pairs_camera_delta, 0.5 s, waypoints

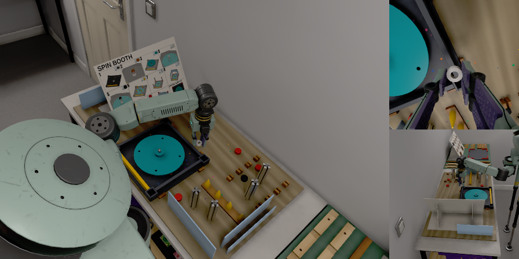R 18 48 1201, -9 66 75, 96 -14 24, 23. Base. Camera 1023, 9 -67 -74

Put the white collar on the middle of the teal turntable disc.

position x=-117 y=-1 z=-29 rotation rx=-0.4 ry=-0.3 rz=+0.2 grip=-9 | base forward=+0 left=+0 turn_left=+0.0
